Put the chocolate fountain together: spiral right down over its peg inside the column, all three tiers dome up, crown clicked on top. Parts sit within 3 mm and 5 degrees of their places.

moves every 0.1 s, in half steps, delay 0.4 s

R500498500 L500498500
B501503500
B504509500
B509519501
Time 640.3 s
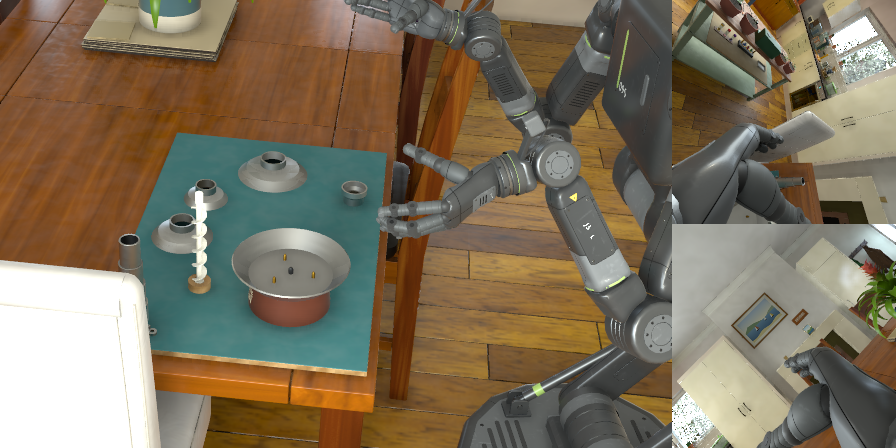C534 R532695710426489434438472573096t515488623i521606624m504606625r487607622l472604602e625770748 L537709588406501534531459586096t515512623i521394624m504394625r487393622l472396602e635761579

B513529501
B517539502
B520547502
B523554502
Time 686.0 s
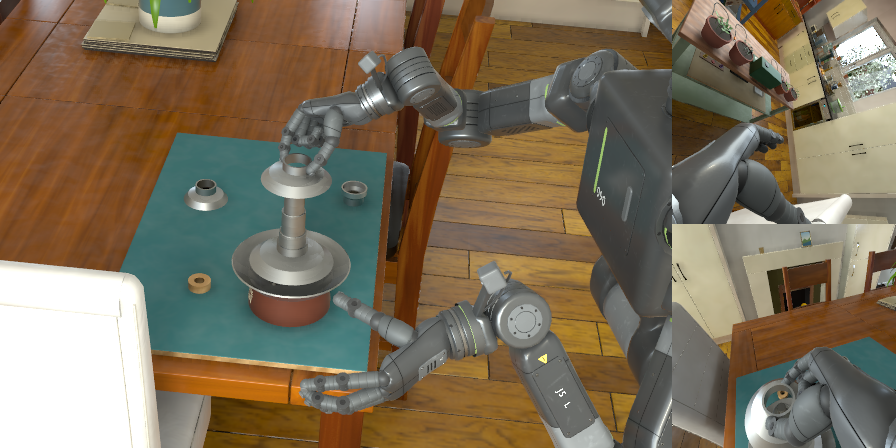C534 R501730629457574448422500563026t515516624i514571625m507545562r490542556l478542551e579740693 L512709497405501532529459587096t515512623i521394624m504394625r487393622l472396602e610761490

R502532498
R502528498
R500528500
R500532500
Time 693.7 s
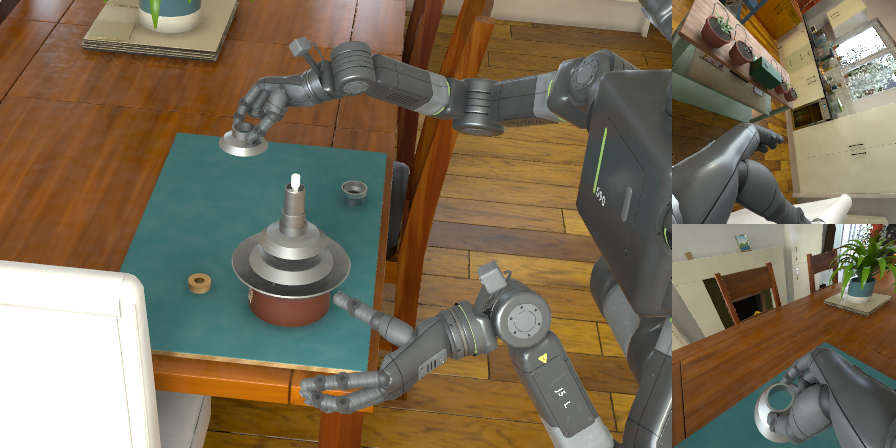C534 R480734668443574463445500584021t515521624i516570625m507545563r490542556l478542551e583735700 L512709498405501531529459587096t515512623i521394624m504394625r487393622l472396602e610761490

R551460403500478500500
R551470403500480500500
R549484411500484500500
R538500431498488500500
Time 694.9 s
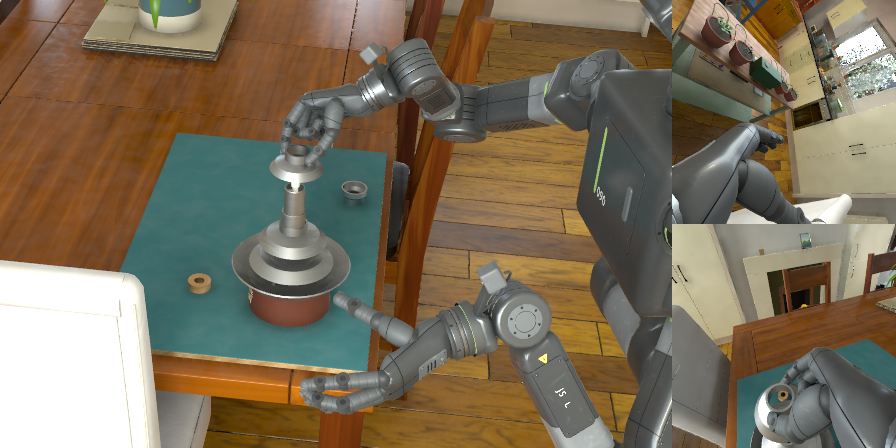C534 R501723629457573447422500563021t516521624i514570625m507545563r490543556l478542551e574735692 L512709497405501532529459587096t515512623i521394624m504394625r487393622l472396602e610761490

R499528496503500503500
R501542494505500503500
R503548497503500503500
R500542498502500502500
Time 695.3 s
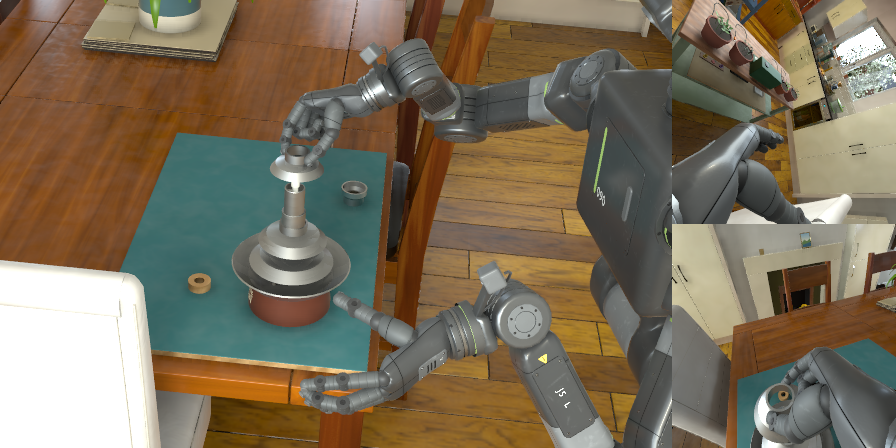C534 R501724629457574448422500563021t517521624i514570625m507545563r490543556l478542551e574736693 L512709497405501532529459587096t515512623i521394624m504394625r487393622l472396602e610761490

R500534500
R500528500t500521495
R502526500
R502530498
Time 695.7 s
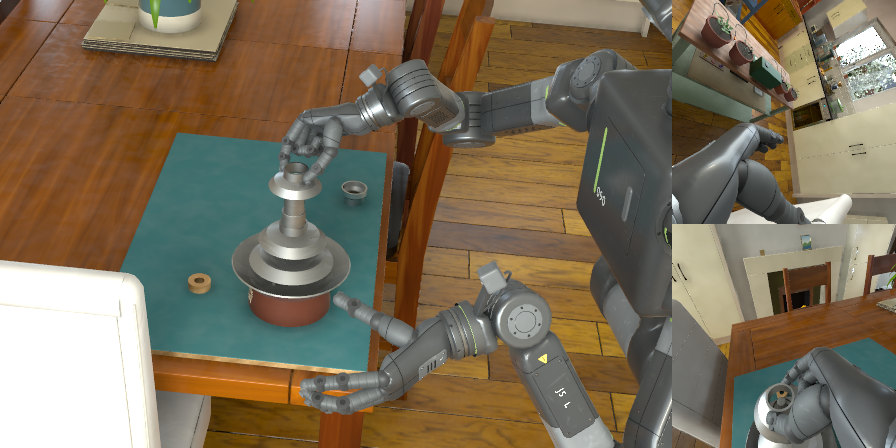C534 R501732628456574449422497563021t517521624i514570625m507545563r490543556l478542551e578740693 L512709497405501532529459587096t515512623i521394624m504394625r487393622l472396602e610761490

R502532498
R500532500
R500528500
R500524500e511504505
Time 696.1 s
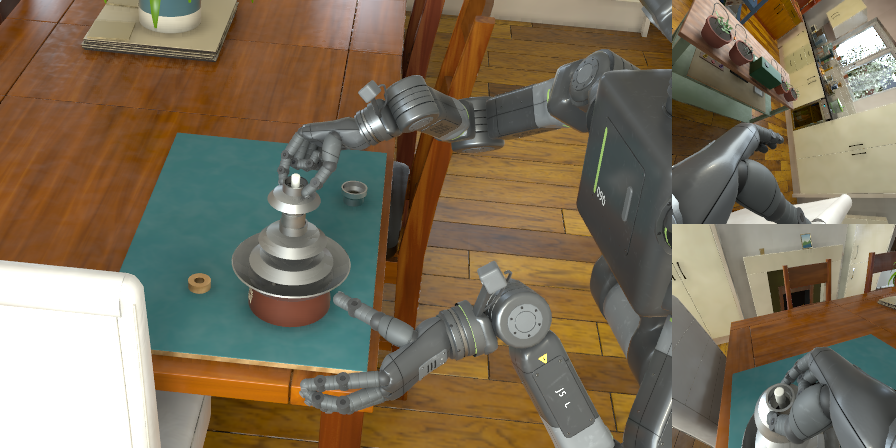C534 R501738628455574449422497563021t515521624i514570625m507545563r490543556l478542551e582742694 L512709497405501532529459587096t515512623i521394624m504394625r487393622l472396602e610761490

R502520498e509502506
hold
hold
R500500500
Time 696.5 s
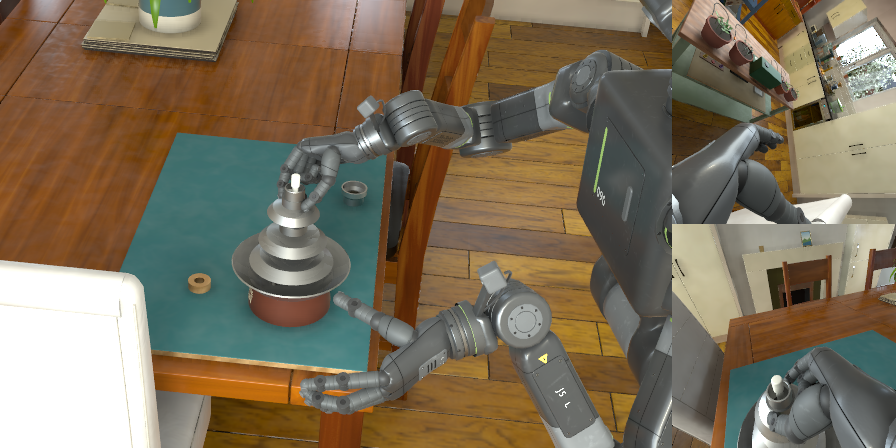C534 R501744628456574449422497563021t515521624i514570625m507545563r490543556l478542551e585744694 L512709497405501532529459587096t515512623i521394624m504394625r487393622l472396602e610761490

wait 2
R500498500t500511498i502489498
Rt499500500i500499500
Rt500499500i500501500
R502496500t500499500i500501500
R508484508t500498500i500502500
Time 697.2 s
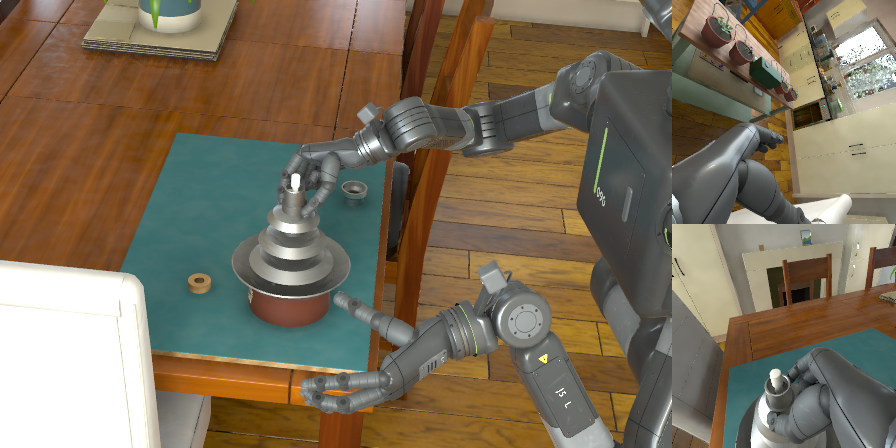C534 R501746628456574449422497563021t516521624i514570625m507545563r490543556l478542551e585744695 L512709497405501532529459587096t515512623i521394624m504394625r487393622l472396602e610761490

R517472516t500498500i500502500
R523462526t500492500i501509500m500499504r500498503l501498502
R524462530t500488500i501513500m500498507r500499503l501498503
R517470543500504500500t499484500i500516500m499499508r500498506l501498506
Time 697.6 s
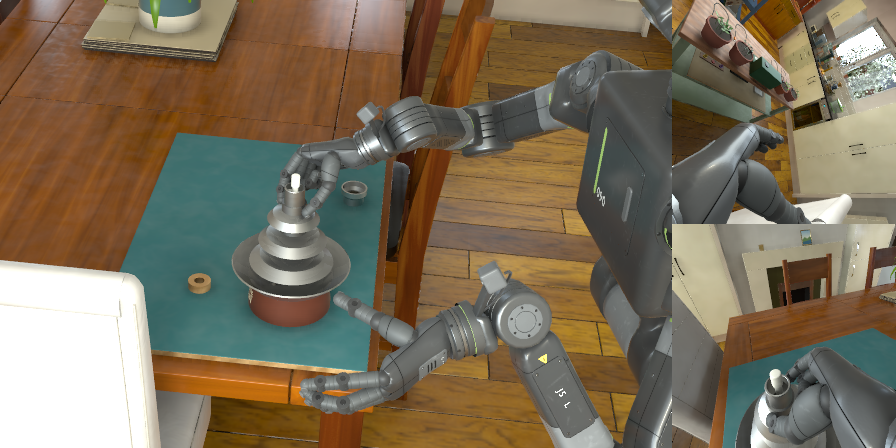C534 R501745629456574449423497563025t516519624i514573626m507545563r490543556l478542551e585743695 L512709497405501532529459587096t515512623i521394624m504394625r487393622l472396602e610761490

R510488556500508498500t499483500i500517500m499500506r500500504
R503508577500514498500t500485499i500515499m500501504r500500502
R501522595502518498500m500501503r500500502l500500502e562458551
R504534608500524498500t500496500r500500502l500500502e570452553
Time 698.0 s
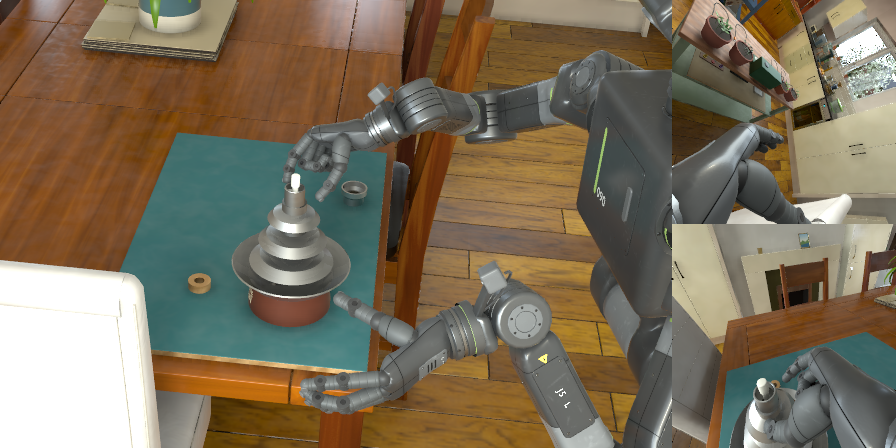C534 R505738635455574450423496564042t515507625i515586626m507543569r490541560l479540555e588739701 L512709497405501532529459587096t515512623i521394624m504394625r487393622l472396602e610761490

R510540609500528498500m500500501
R517544606501530496500r500500502
R522544603503532497500
R528548601503534497500r500499501
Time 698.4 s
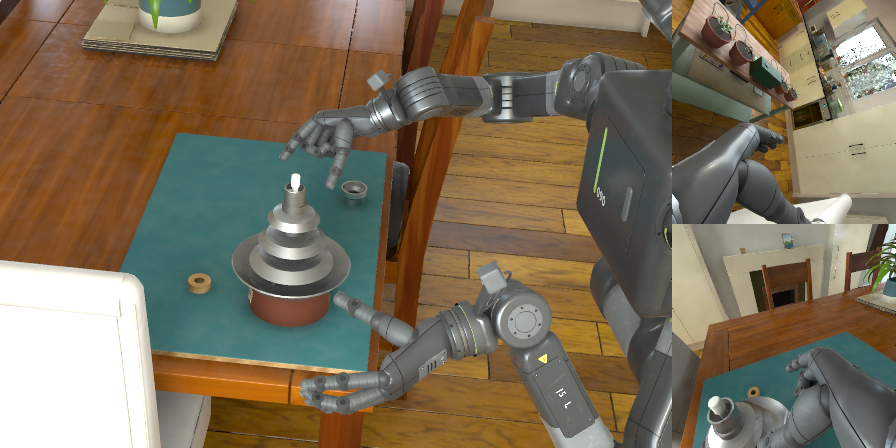C534 R506742653450575456431497572065t515492624i515601625m506544574r490541564l479539558e600731710 L512709498405501532529460587096t515512623i521394624m504394625r487393622l472396602e610761490

R534550596501534496500r500499501
R542554596501534496500
R547554593501534496500e568524489
R552556588501534496500e567526485
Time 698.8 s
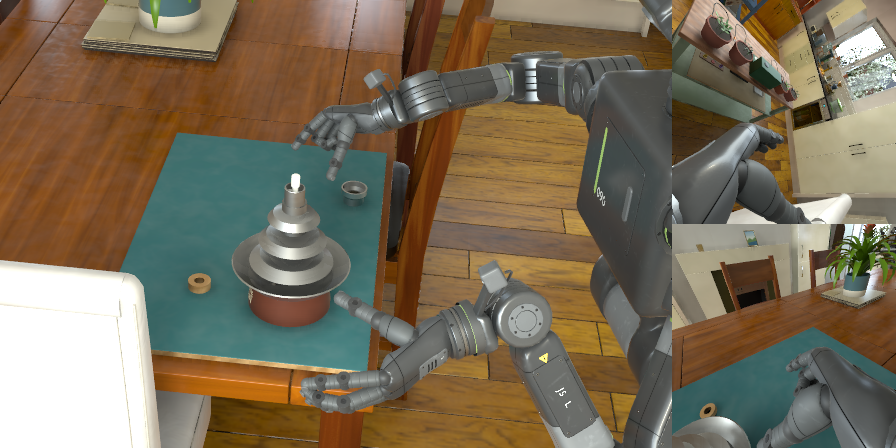C534 R510751674444576467448498585065t515492624i515601625m506544574r490541565l478539559e612726715 L512709498405501532529460587096t515512623i521394624m504394625r487393622l472396602e610761490

R557554583501532496500e568524483
R562560578501530496500e573526478
R564558572501526496500e571522475
R556556560500520498500e561518475
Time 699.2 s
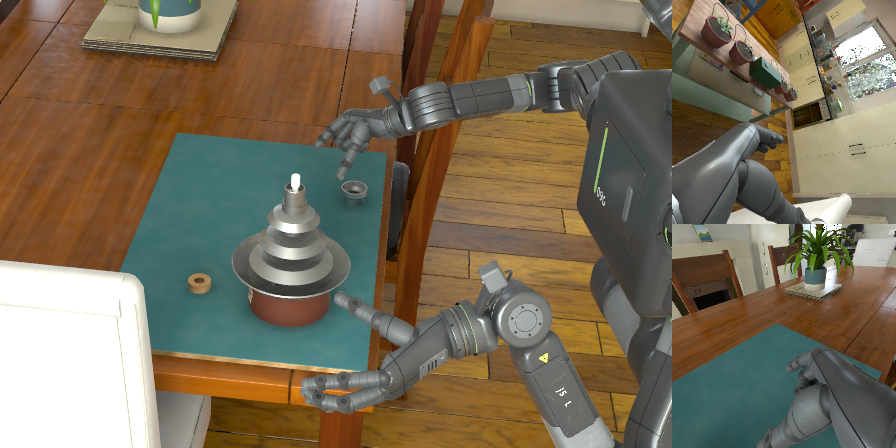C534 R518762693440577480468499595065t515492624i515601625m506544574r490540566l479539559e626730713 L512709498405500532529460587096t515512623i521394624m504394625r487393622l472396602e610761490

R545552545500514498500
R523542524500510498500
R506532508
R496518499500502500500
